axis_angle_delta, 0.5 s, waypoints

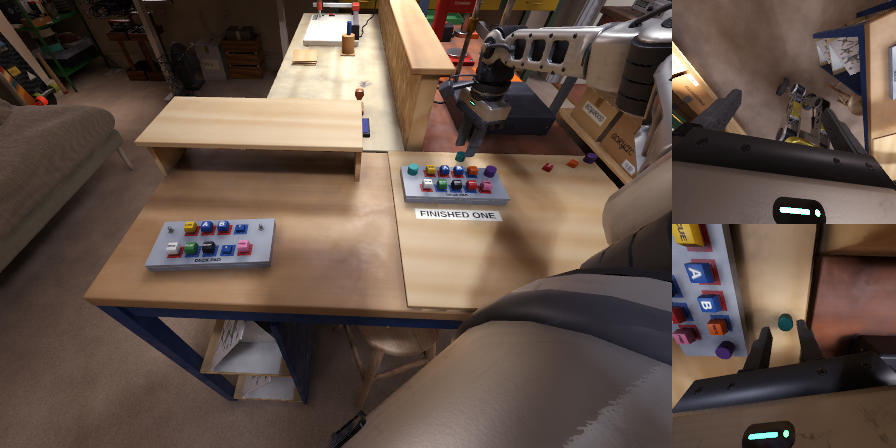R 414 -625 49, 0 0 -100, 93 -38 0, 35. L 291 340 315, 0 0 -100, 30 -96 0, 110. Base. Head -34 49. Camera 105 -44 435, 55 -37 -75, -56 -83 0

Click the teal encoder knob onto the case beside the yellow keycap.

right position: 0.4 0.0 -1.3; rotation: 0.54 0.84 -0.04 0.5
left position: 0.0 0.0 0.0
base: 0.0 0.0 0.0
